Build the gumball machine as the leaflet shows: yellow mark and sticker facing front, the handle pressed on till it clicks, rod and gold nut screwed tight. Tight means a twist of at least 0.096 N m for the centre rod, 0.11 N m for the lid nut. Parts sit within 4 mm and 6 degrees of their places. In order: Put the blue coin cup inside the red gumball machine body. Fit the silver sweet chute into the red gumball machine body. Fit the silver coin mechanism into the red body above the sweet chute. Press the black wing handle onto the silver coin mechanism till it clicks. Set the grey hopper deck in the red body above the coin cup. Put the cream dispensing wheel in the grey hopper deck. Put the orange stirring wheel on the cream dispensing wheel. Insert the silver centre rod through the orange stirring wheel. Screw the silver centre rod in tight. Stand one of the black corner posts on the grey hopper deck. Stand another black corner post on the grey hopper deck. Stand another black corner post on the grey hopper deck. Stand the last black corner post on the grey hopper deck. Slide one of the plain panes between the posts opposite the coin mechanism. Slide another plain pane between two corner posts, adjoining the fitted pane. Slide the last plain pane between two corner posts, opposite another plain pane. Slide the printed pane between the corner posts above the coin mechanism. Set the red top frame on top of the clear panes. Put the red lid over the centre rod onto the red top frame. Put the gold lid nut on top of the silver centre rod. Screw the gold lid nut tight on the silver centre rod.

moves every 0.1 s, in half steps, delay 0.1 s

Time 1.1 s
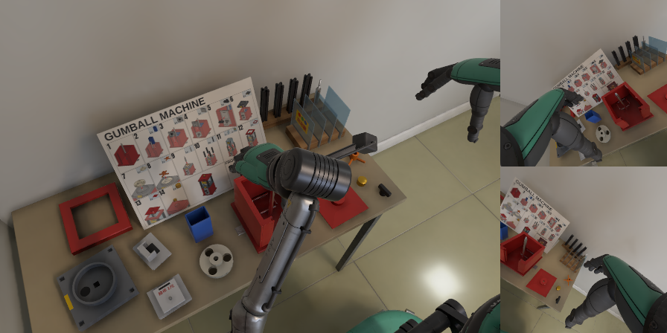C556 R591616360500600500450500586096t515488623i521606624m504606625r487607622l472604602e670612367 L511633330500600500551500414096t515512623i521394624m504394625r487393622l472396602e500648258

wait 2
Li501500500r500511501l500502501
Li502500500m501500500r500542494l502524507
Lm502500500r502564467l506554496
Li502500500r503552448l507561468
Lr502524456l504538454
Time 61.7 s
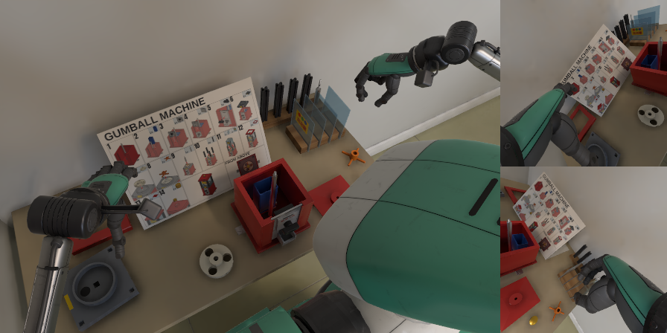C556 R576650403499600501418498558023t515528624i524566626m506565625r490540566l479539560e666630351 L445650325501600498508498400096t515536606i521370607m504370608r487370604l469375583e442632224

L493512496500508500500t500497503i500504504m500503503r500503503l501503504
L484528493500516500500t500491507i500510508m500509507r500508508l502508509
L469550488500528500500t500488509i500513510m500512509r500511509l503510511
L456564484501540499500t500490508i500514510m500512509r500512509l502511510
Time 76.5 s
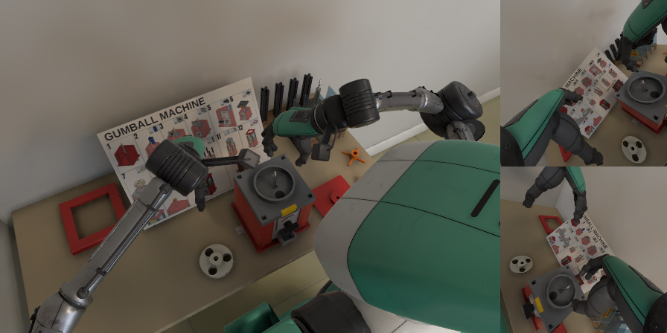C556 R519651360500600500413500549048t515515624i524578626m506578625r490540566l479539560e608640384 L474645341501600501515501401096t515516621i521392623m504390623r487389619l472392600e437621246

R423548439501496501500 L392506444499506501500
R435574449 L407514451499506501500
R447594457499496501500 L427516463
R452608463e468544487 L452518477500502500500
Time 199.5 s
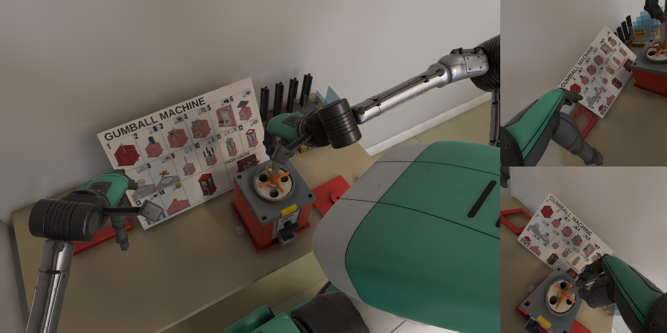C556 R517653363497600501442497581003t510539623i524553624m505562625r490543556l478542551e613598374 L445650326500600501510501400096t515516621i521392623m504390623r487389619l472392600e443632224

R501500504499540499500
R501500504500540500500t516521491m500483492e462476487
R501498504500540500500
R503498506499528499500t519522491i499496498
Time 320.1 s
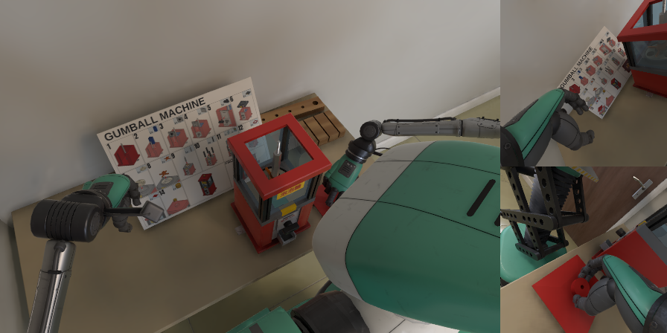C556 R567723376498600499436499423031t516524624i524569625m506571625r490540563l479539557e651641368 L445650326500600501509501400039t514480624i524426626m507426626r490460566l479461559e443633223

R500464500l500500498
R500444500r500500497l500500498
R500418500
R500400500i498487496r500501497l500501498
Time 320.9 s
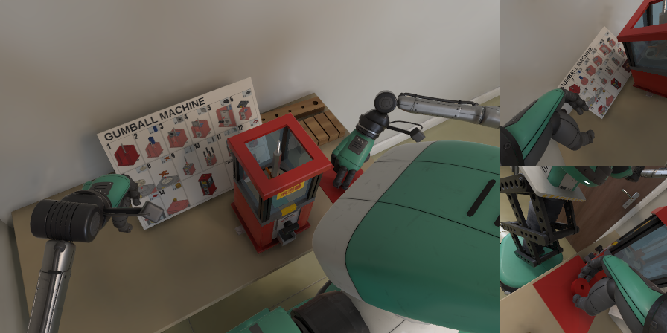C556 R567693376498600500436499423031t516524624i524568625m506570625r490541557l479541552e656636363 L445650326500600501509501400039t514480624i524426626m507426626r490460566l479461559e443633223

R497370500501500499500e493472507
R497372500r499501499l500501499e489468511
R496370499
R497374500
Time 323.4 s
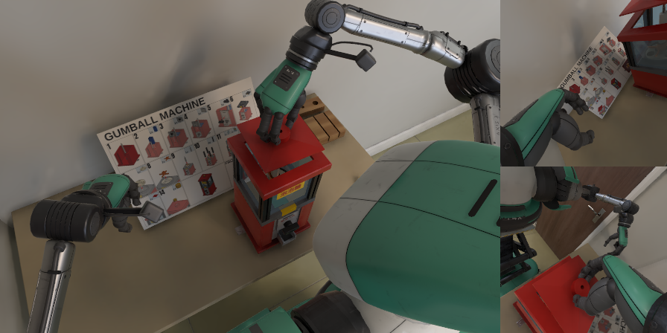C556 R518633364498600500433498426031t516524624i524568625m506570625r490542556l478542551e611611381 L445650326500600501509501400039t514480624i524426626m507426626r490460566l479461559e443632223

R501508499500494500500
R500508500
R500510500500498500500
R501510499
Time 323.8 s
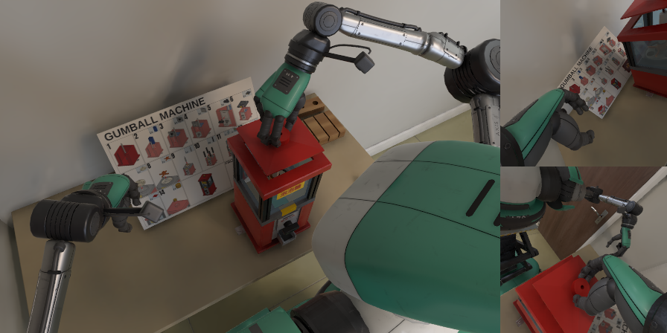C556 R518635364498600500436498423031t516524624i524568625m506570625r490542556l478542551e611611380 L445650326500600501509501400039t514480624i524426626m507426626r490460566l479461559e443633223

R501508499t501529490r500501500
R500508500
hold
R500502500
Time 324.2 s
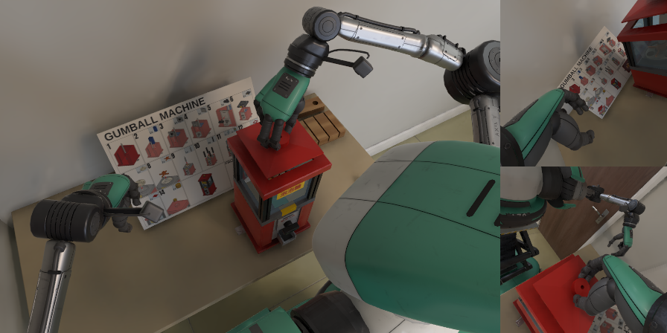C556 R518638364498600500436499423031t515524624i524568625m506570625r490543556l478542551e612612381 L445650326500600501509501400039t514480624i524426626m507426626r490460566l479461559e443633223

hold
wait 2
R501502499
R501506499
R500512500
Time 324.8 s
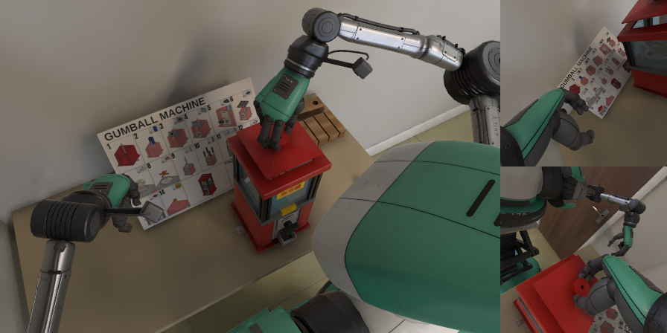C556 R518638364498600500436499423031t515524624i524568625m506570625r490543556l478542551e612612381 L445650326500600501509501400039t514480624i524426626m507426626r490460566l479461559e443633223

R500514500
R499516499
R500516497
R501514499
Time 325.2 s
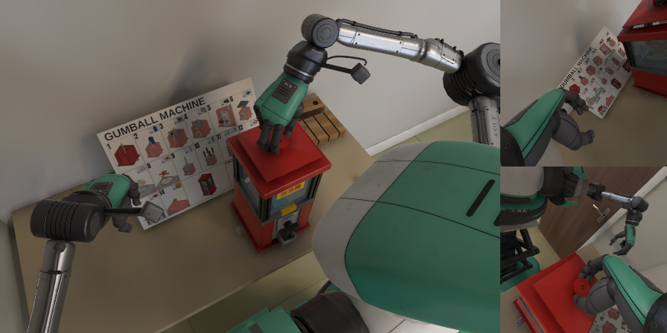C556 R518641364498600500436499423031t515524624i524568625m506570625r490543556l478542551e612614381 L445650326500600501509501400039t514480624i524426626m507426626r490460566l479461559e443633223

R500510500
R500506500
R500504500
hold
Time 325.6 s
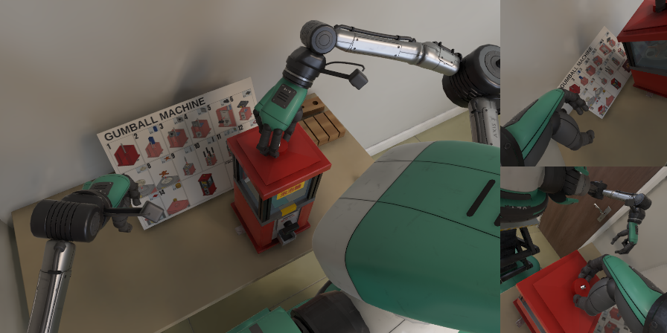C556 R518644364498600500436499423031t515524624i523568625m506570625r490543556l478542551e612615382 L445650326500600501509501400039t514480624i524426626m507426626r490460566l479461559e443633223

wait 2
R499502499t501522494i499490498m500488496
Rt500508499i499496500m500496499
R501502499t500499500i500501500m500501500
Rt500499500i500501500
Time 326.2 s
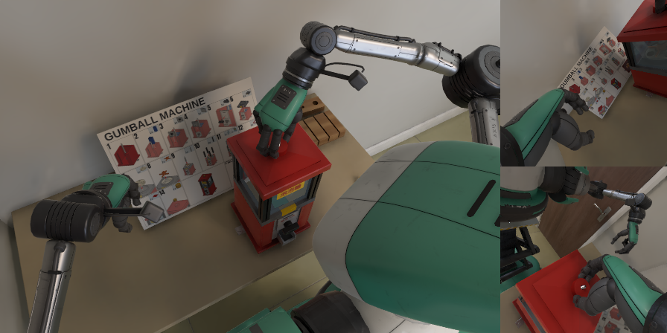C556 R518644364498600500436498423032t515522624i523569625m506570625r490543556l478542551e612615382 L445650326500600501509501400039t514480624i524426626m507426626r490460566l479461559e443633223

R500492500t500499500i500502500m500502500
R501480501t500499500i500503500m500502500
R508462503t500495500i500506500m500506500r500499501l500499501e503482494
R521450507499498501500t500492500i500508500m500507500r500500503l501498504e511478492
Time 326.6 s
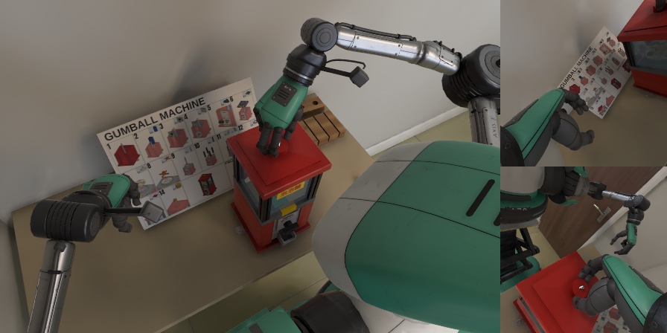C556 R518642364498600500436498423037t515520624i524572625m506573625r490543556l478542551e612615382 L445650326500600501509501400039t514480624i524426626m507426626r490460566l479461559e443633223

R544446516499496501500t500494500r500498506l500499503
R568458526500494500500m501502500r500499503l501498505
R592468539501494499500r500497504l500500503
R610484546500492497500r500498503l500500503e575516485
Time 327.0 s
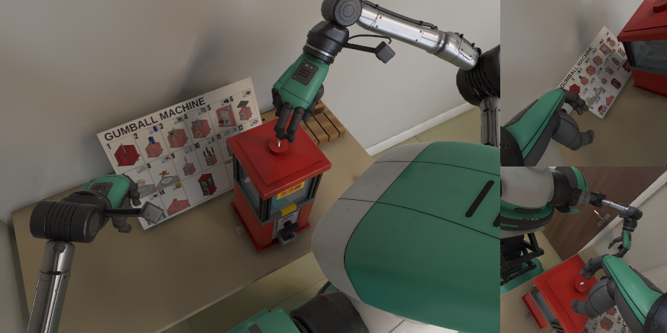C556 R528632368497600500439498421050t515514624i524579625m506579625r490541561l478540556e618612380 L445650326500600501509501400039t514480624i524426626m507426626r490460566l479461559e443633223

R620496548499490499500r500499503l500500502e581520479
R623500548500490500500r500500502
R620506548500492497500
R611514545500492497500r500501502l501500501
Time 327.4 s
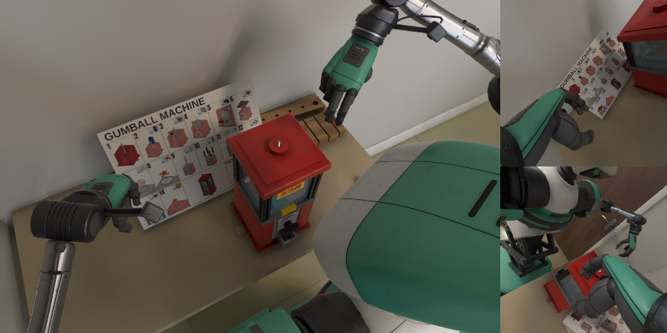C556 R553631378497600500443498418050t515514624i524579625m507579625r490539564l478540558e634617376 L445650326500600501509501400039t514480624i524426626m507426626r490460566l479461559e443632223

R594536539500492497500
R579560532500492497500
R559588523l500499501e547532473
R542610517e543530472
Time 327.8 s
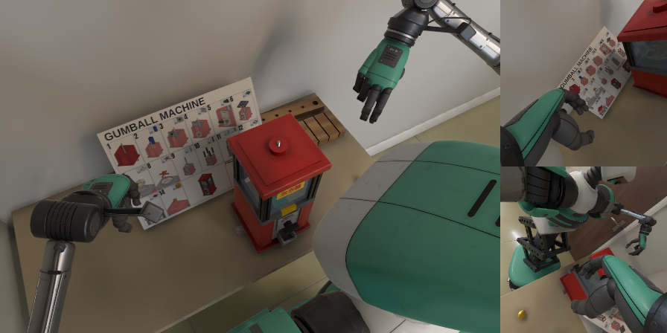C556 R572641385498600499448498415050t515514624i524579625m507579625r490540566l479540559e646624371 L445650326500600501509501400039t514480624i524426626m507426626r490460566l479461559e443632223

R532622513501498499500e536530473
R530626510501496499500
R530626510
R528626512500498500500
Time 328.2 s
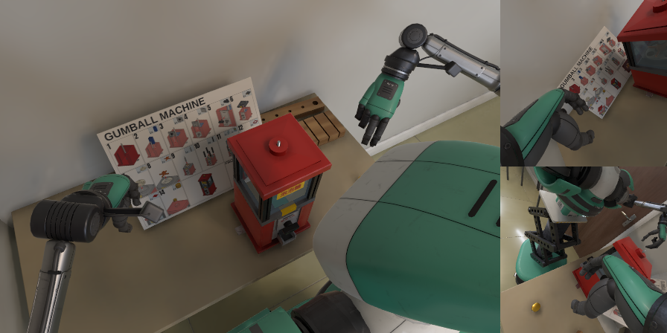C556 R579666388499600500449499414050t515514624i524579625m507579625r490540566l478539560e654631365 L445650326500600501509501400039t514480624i524426626m507426626r490460566l479461559e443632223

R527626510
R528626509500498500500
R528624509
R525618509501498501500
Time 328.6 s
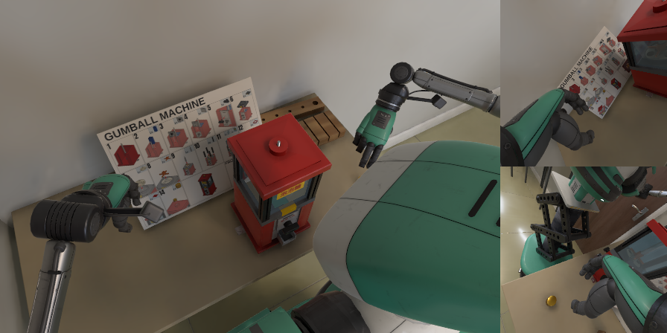C556 R585693390499600499450499413050t515514624i524579625m507579625r490540566l478539560e657636362 L445650326500600501509501400039t514480624i524426626m507426626r490460566l479461559e443632223

R520602509
R516582507e491508508
R510554504
R504530501
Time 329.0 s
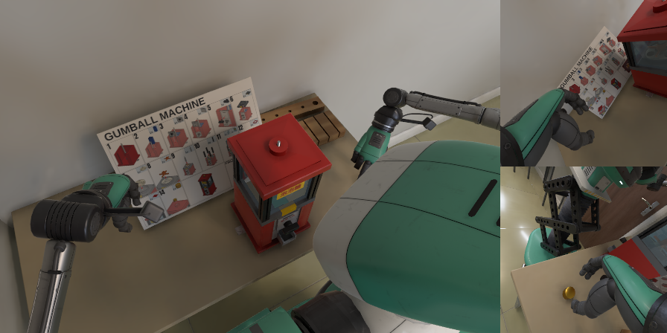C556 R589714392499600499451499413050t515514624i524579625m507579625r490540566l478539560e656639363 L445650326500600501509501400039t514480624i524426626m507426626r490460566l479461559e443632223

R501512499
hold
hold
hold
R500506500t500505500i500495500m500495500
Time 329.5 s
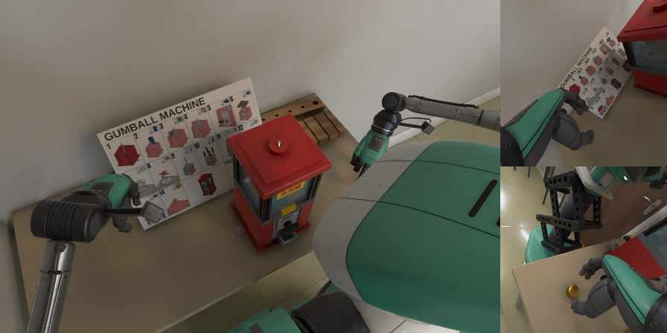C556 R589716392499600500451499413050t515514624i524579625m507579625r490540566l478539560e655639364 L445650326500600501509501400039t514480624i524426626m507426626r490460566l479461559e443632223

R500512500
R500522500t500502500i500499500m500499500
R500528500t500508499i500497500m500497499r500500499l500500499
R500532500t500501500i500499500m500499500r500499500l501500500
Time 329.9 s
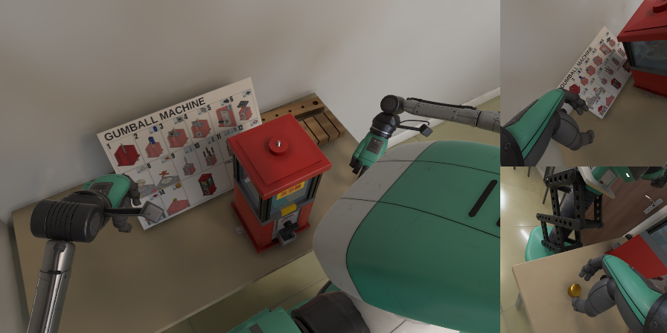C556 R589719392499600500451499413043t515517624i524575625m507576625r490540566l478539560e655640364 L445650326500600501509501400039t514480624i524426626m507426626r490460566l479461559e443632223

R499530499t500504500i500497500m500497500r500500499
R499522499t500498500i500501500m500501500r500500501
R500514500500500500500t500499500i500501500m500501500
R500506500
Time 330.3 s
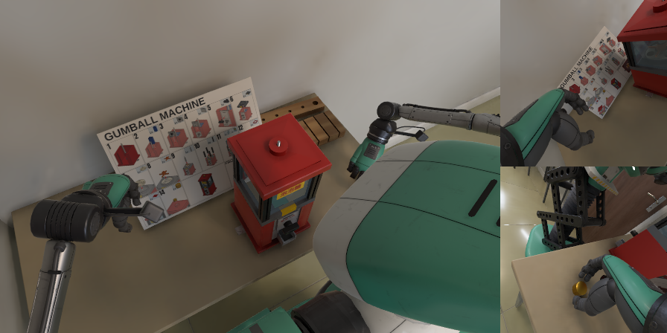C556 R589725392499600500451499413038t515520624i524574625m506574625r490540566l479539560e653641366 L445650326500600501509501400039t514480624i524426626m507426626r490460566l479461559e443632223

hold
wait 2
Rt500505500i500494500m500495500
Rt500511500i500489500m500489500
Rt500511500i500488500m500488500
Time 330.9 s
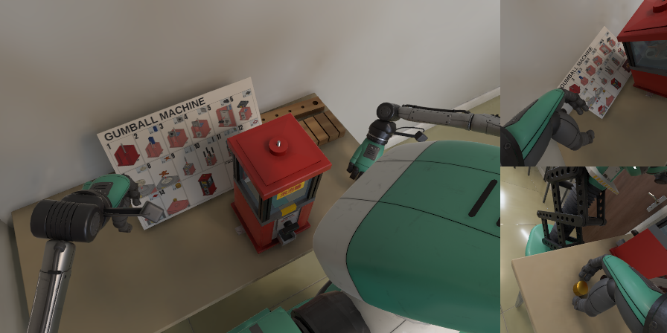C556 R589726392499600500451499413038t515520624i524573625m507574625r490540567l479539560e653642366 L445650326500600501509501400039t514480624i524426626m507426626r490460566l479461559e443632223

Ri500495500m500493500
Rt501507498i499497499m500497498r500500499l500500499
Rt502518494i499492497m499493496r500500497l500500498
Rt503528489i498487495m499488494l500500497
